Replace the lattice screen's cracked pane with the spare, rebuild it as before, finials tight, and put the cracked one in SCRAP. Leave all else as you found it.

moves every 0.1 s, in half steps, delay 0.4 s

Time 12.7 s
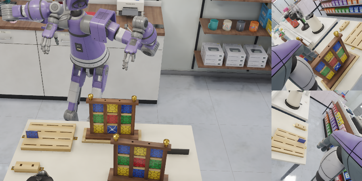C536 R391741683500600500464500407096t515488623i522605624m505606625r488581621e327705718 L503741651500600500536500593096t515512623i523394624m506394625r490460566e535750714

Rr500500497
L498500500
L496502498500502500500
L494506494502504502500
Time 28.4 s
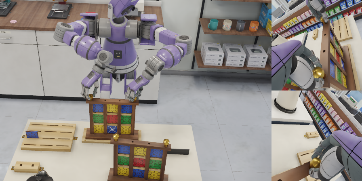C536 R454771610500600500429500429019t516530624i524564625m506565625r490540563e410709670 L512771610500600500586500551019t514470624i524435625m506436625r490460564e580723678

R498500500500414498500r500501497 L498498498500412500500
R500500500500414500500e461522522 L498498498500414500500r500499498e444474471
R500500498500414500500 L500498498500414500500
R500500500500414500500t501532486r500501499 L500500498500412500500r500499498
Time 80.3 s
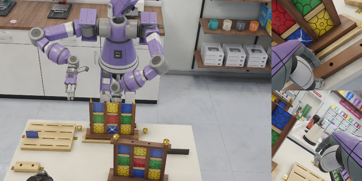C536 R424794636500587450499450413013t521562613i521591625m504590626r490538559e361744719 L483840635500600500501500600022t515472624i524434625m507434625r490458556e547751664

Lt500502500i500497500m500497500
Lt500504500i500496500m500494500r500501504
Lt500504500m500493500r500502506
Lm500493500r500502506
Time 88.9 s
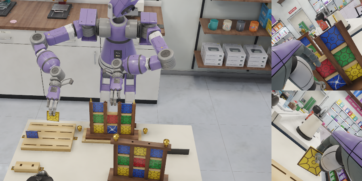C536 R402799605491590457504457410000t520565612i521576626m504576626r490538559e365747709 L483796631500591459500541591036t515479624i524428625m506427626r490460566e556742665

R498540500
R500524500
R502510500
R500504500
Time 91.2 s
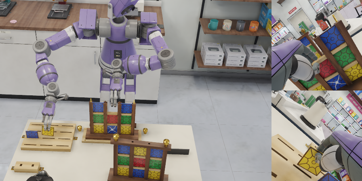C536 R395823604489590457505457410000t520565612i521576626m504576626r490538559e369759708 L483796629500591459500541591020t521437613i521403625m504403625r490462559e557742665

R502506498e504500494 L501524490
R504506500e502502498 L500518494
R502506502500500498500 L500510498
R498510502500500494500
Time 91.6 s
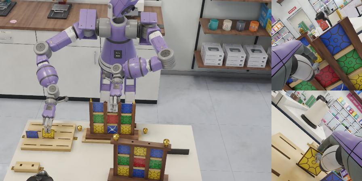C536 R395826603490590457504457410000t520565612i521576626m504576626r490538559e371761707 L484798618500591460500540591019t521437613i521403625m504403625r490462559e556742665

R494510500499500490500
R492514501499500486500
R492512501499500486500
R494512500501500490500
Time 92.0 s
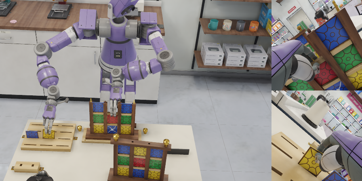C536 R395828603490590457504457410000t519565612i521576626m504576626r490538559e371761706 L484803617500591460500540591019t521437613i521403625m504403625r490462559e556745665

R496506500
hold
hold
R500500500
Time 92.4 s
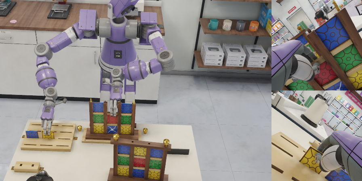C536 R394831603498590457500457410000t519565612i521576626m504576626r490538559e371763708 L484802617500591459500541591019t521437613i521403625m504403625r490462559e556745665

Rt498498501i500507500m500506500
Rt498496502i500508500m500508501
Rt498495504i499508500m500508501
Rt499498502i499508500m500507500
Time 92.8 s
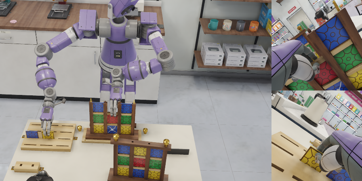C536 R394831603500590457499457410000t519565612i521576626m504576626r490538559e371763708 L484802617500591459500541591019t521437613i521403625m504403625r490462559e556745665

Rt500501499i500508499
Ri501505500m500504499
Rt501502498i501502500m500504499
hold
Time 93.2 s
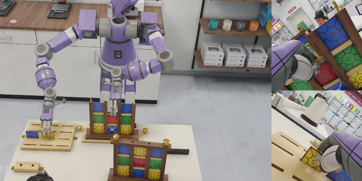C536 R394831603500590457499457410009t517561615i521585626m504584627r490538559e371763708 L484802617500591459500541591019t521437613i521403625m504403625r490462559e556745665

hold
hold
Lt501497497i500508500m500510500
hold
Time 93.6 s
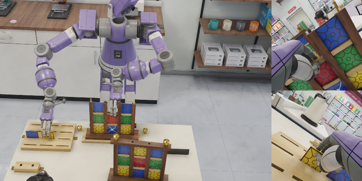C536 R394831603500590457499457410013t518563613i521591626m504590626r490538559e371763708 L484802617500591459500541591019t521437613i521403625m504403625r490462559e556745665

Li500508500m500508500
Li500504500
Lt500498499i500504500m500502500
Lt499497499i500506500m500503500
Li501507499m500503500
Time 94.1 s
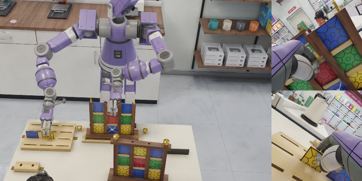C536 R394831603500590457499457410013t518563613i521591626m504591626r490538559e371763708 L484802617500591459500541591009t522435611i521410625m504411625r490462559e556745665

Lt498496497i501508499m500504500
Lt498495496i501507500
Lt498494495i500507501
hold
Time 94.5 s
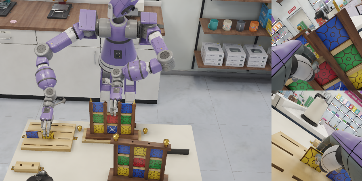C536 R394831603500590457499457410013t518563613i521591626m504591626r490538559e371763708 L484802617500591459500541591007t522435611i521412625m504413625r490462559e556745665

hold
hold
hold
R500494502 L500486500
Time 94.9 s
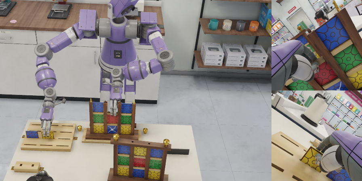C536 R394831603500590457499457410013t518563613i521591626m504591626r490538559e371763708 L484802617500591459500541591007t520435611i521413625m504413626r490462559e556745665

R500486504 L500468500
R500470502 L500448500
R500454502 L500438500e506460500
R504434504 L500434500e506456500
R515430511498500500500 L500434500e506460502
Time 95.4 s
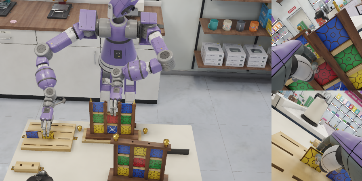C536 R394831603500590457499457410013t518563613i521591626m504591626r490538559e371763708 L484801617500591459500541591007t520435611i521414626m504413626r490462559e556744665

R540450528 L502434502e508462501
R565472542498500500500 L508436501e514462505
R580486555496500500500 L532454506e535472514
R586488559 L559468512e558480526
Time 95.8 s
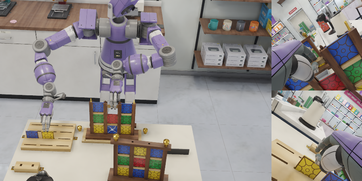C536 R394821604500590457499457410013t518563613i521591626m504591626r490538559e368756709 L484788617500591459500541591007t519435611i521414626m504413626r490462559e558736665

R590492560496500500500 L585482519e583490543
R590490558 L601486520e596494558
R590490558496498500500 L606498521e599500570
R592490556 L606512521e593508578
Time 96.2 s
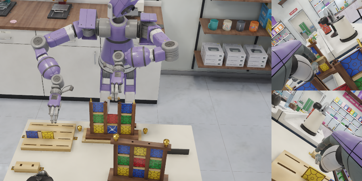C536 R407813612500589455499455411013t518563613i521591626m504591626r490538559e366754713 L487776617500591459500541591007t519435611i521414626m504413626r490462559e562729667

R593486544498500500500 L593534518e579520575
R596486534 L583562517e562534568
R599480520e554542440 L569580512498500498500e544540555
R601476508502500500500e568538432 L557590510e531540544
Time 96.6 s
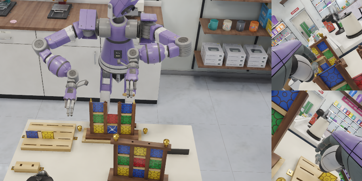C536 R427811625500588452500452412013t518563613i521591626m504591626r490538559e367758712 L508773622500591459500541591007t519435611i521414626m504413626r490462559e582728679

R604474495504500500500e582536429 L553598511e524540539
R601472488504500500500e590530430 L553596509e518538535
R599472486504500500500e592522434 L553596509498500502500e514534531
R593474488504500500500e591514442 L551596511e510534525
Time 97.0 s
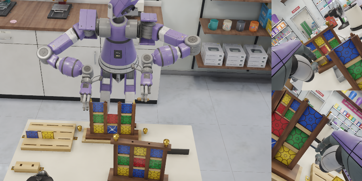C536 R448807633500587451499451413013t518563613i521591626m504591626r490538559e377767702 L526785625500591459501541591007t519435611i521414626m504413626r490462559e596734693

R575478489504500500500 L547600511498500500500e503536516
R550486493 L539600508e494538504
R524494496 L524606504e483544489
R506498498 L514604503e477548481
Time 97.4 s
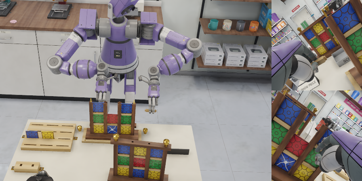C536 R470801631500589454499454411013t518563613i521591626m504591626r490538559e395774687 L538806627500591458501542591007t519435611i521414626m504413626r490462559e600742701

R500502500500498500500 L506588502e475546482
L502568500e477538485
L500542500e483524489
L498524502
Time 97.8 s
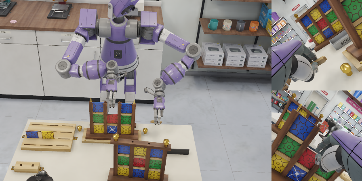C536 R482797629500589455499455411013t518563613i521591626m504591626r490538559e407775680 L547829629500590457501543590007t519435611i521414626m504413626r490462559e599751702

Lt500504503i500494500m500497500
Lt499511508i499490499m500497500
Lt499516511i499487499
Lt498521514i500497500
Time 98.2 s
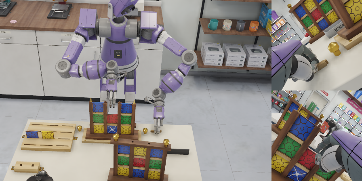C536 R483798629500589455500455411013t518563613i521591626m504591626r490538559e407775680 L547844629500590457501543590000t519430607i521419626m504416625r490462559e595759699

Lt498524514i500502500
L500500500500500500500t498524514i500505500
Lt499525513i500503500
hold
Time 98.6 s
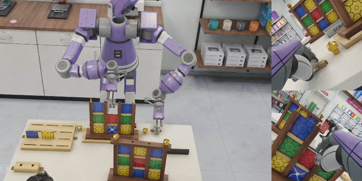C536 R482798630500589455500455411013t518563613i521591626m504591626r490538559e407775680 L547844629500590456500544590003t520430607i521410625m504414625r490462559e594760699

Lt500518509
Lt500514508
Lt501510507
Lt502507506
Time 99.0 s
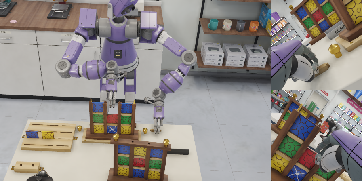C536 R482798630500589455500455411013t518563613i521591626m504591626r490538559e407775680 L547843628499589455500545589009t520437612i521413625m504413625r490462559e595759699

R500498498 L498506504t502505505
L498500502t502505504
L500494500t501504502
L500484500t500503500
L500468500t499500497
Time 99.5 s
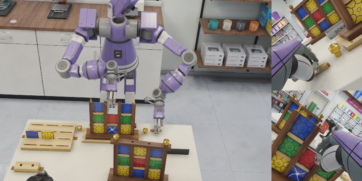C536 R482798630500589455500455411013t518563613i521591626m504591626r490538559e407775680 L547843628499589455500545589006t521435612i521413625m504413625r490462559e595759699

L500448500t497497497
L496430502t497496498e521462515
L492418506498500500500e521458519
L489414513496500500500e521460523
